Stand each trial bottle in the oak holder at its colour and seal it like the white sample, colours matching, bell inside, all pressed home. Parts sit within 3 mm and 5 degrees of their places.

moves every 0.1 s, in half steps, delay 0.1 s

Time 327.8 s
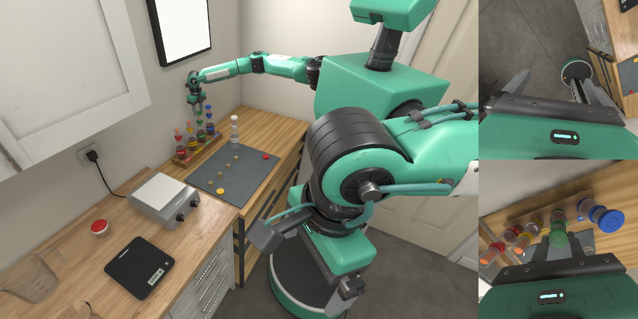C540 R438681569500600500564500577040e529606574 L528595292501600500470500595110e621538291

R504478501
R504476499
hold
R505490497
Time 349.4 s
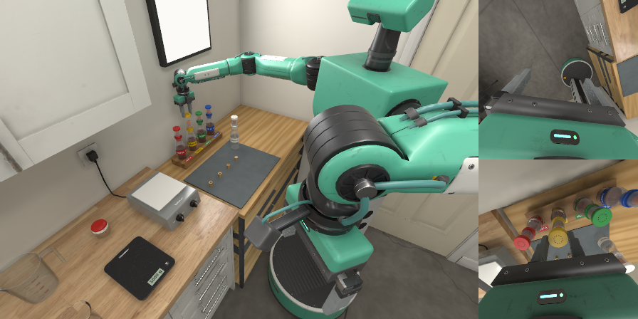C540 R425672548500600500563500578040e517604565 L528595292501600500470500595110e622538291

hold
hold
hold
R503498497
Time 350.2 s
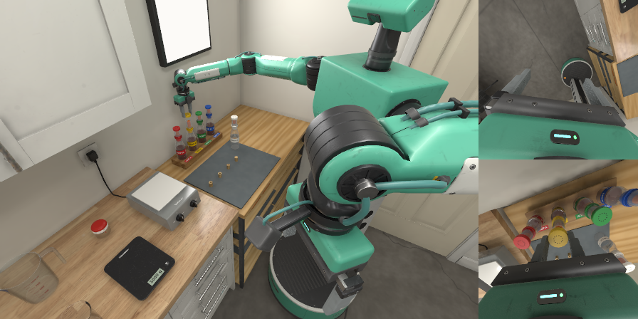C540 R426672547500600500563500578040e517604565 L528595292501600500470500595110e622538291

R504530499
R504532499
R504528499
R502522499
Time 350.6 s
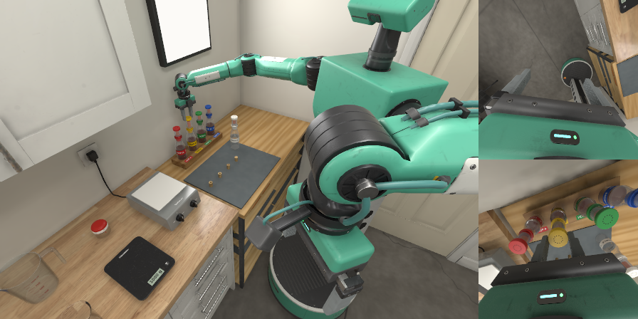C540 R426678547500600500563500578040e517606564 L528595292501600500470500595110e622538291

R502520499
R502518501
R504520501
hold
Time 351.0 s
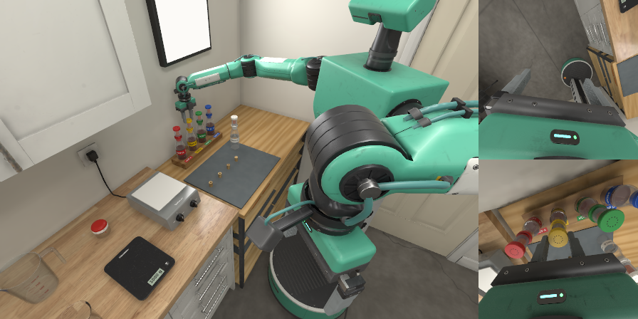C540 R426681547500600500563500578040e516607564 L528595292501600500470500595110e622538291

hold
R500508500
R502498501
R502486501
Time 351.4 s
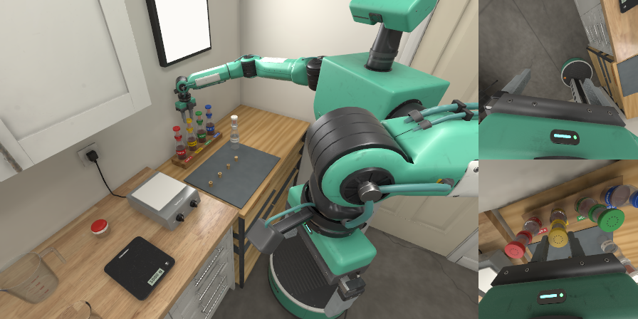C540 R426681547500600500563500578040e516607563 L528595292501600500470500595110e621538291

R504478501
R504476499
hold
hold
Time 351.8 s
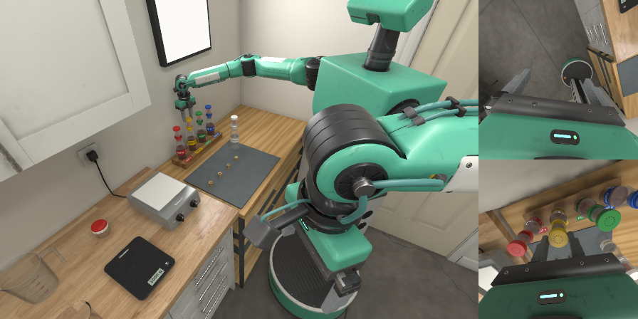C540 R426678547500600500563500578040e517606564 L528595292501600500470501595110e622538291

hold
R502494499
hold
hold
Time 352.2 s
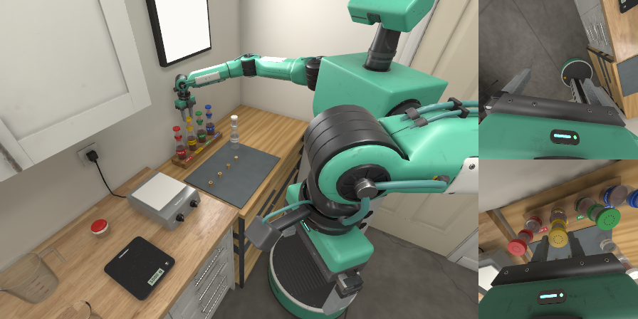C540 R426678547500600500563500578040e517606564 L528595292501600500470500595110e622538291

hold
hold
hold
R502494499
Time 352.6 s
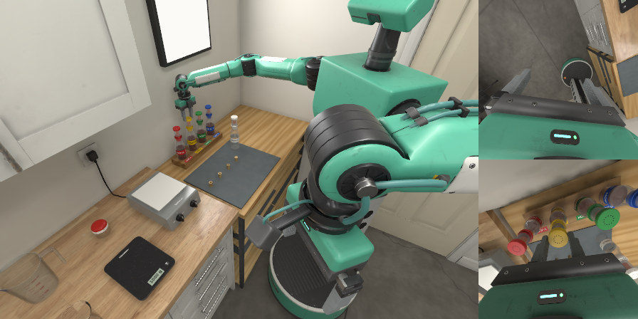C540 R426678547500600500563500578040e517606565 L528595292501600500470501595110e622538291

hold
hold
hold
hold
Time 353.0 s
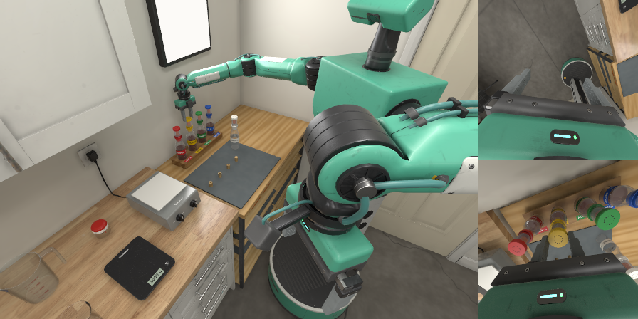C540 R426678547500600500563500578040e517606564 L528595292501600500470501595110e622538291

R502504499
R501512498
R502510499
R502502499
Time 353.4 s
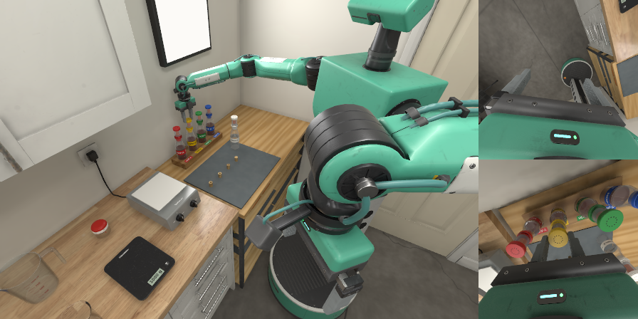C540 R426680547500600500563500578040e517607564 L528595292501600500470500595110e622538291

hold
hold
R504498499500500500530
hold
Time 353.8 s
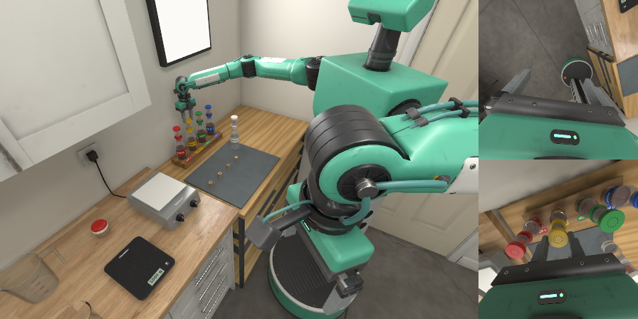C540 R426681547500600500563500578040e516607564 L528595292501600500470500595110e622538291

hold
hold
hold
hold
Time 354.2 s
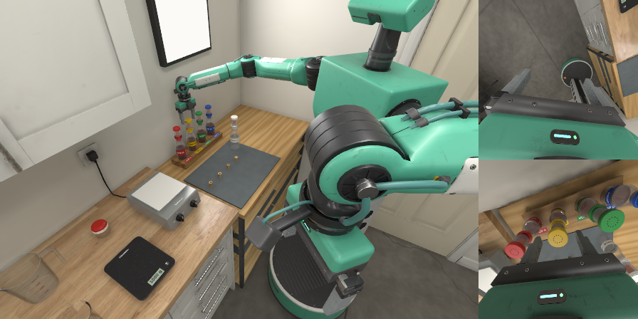C540 R426681547500600500563500578070e517607564 L528595292501600500470500595110e622538291

R502488499
R503468497
R507448492
R514434481
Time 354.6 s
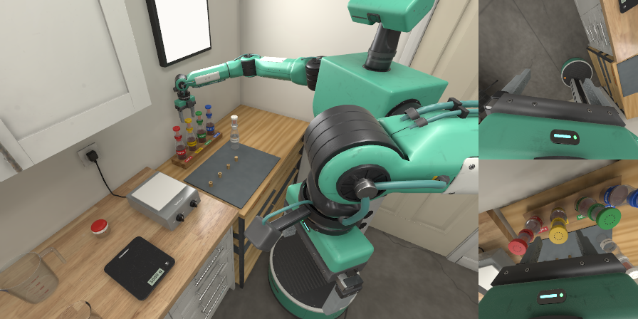C540 R426676547500600500563500578070e517606564 L528595292501600500470500595110e622538291

R520430468
R525436455
R528446446
R532462439
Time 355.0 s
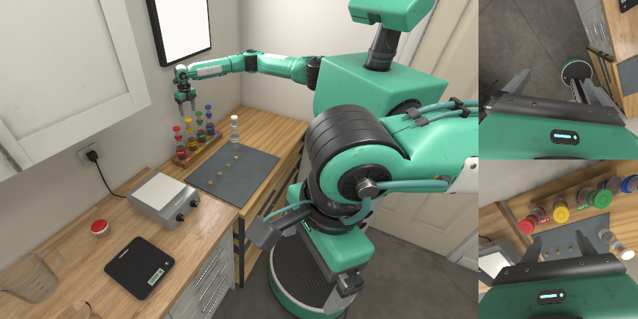C540 R430663539500600500563500578070e519602567 L528595292501600500470500595110e622538291

R530476440
R524488453e495490496
R517494471e497494497
hold
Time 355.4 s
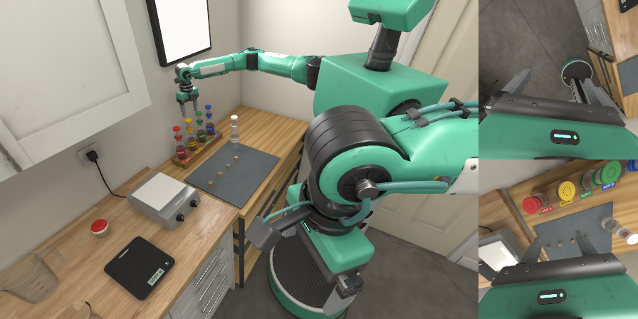C540 R435658528500600500563500578070e520600568 L528595292501600500470500595110e622538291

hold
R502498501
hold
hold
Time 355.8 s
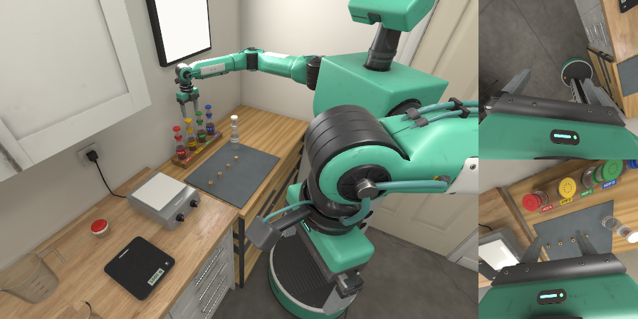C540 R436658527500600500563500578070e520600568 L528595292501600500470500595110e622538291

hold
hold
hold
hold
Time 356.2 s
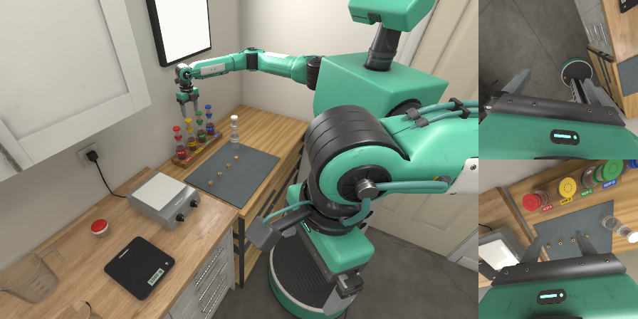C540 R436658527500600500563500578070e520600568 L528595292501600500470500595110e622538291

hold
hold
hold
hold
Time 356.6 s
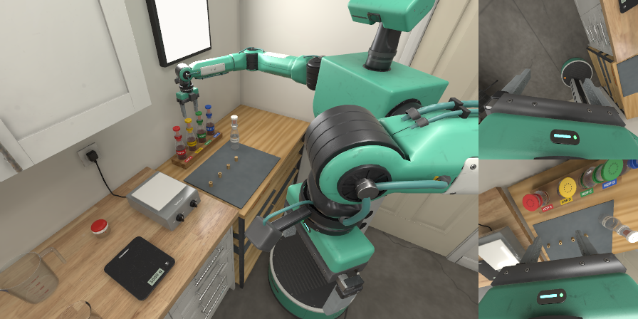C540 R436658527500600500563500578070e520600568 L528595292501600500470500595110e622538291

hold
hold
hold
hold
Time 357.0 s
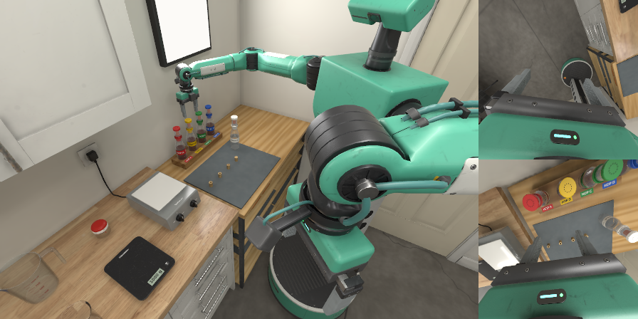C540 R436658527500600500563500578070e520600568 L528595292501600500470500595110e622538291

done
